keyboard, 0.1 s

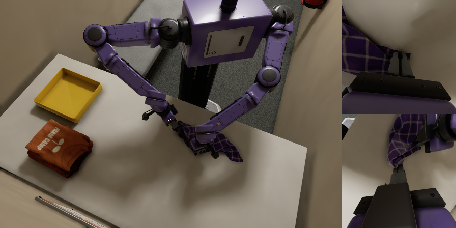R 39 973 488, 40 91 -9, 34 -24 -91, 2. L 163 1079 404, 0 100 0, -92 0 -39, 9. Base. Camera 1093, 2 87 49, 100 -2 0

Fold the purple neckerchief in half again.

R> r2 s1 e1 j1 z3 L> d1 r8 s1 q1 x4
